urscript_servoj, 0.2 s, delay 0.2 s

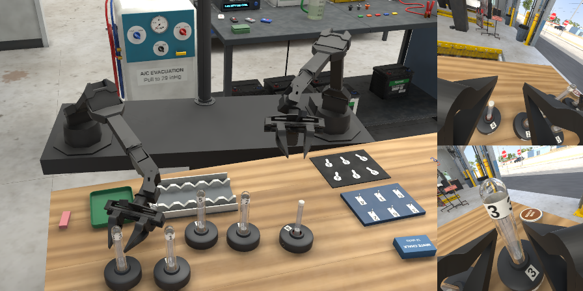R joints 29 51 55 -79 51 -84, 726 -280 952, 86 -39 -32, -41 -91 0, 38. L joints 38 23 73 -57 32 -115, 618 153 1110, 92 -15 -37, -16 -99 1, 38. Camera 1476 -137 1713, -83 10 -55, 11 99 1
servoj([0.5034, 0.8972, 0.9566, -1.3783, 0.8839, -1.4701]) # right
rq_move(110) # right
servoj([0.6574, 0.3944, 1.2758, -1.0016, 0.5536, -2.0131]) # left
rq_move(110) # left

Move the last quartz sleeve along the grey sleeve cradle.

servoj([0.5131, 0.8704, 0.9853, -1.3798, 0.8966, -1.4589]) # right
rq_move(111) # right
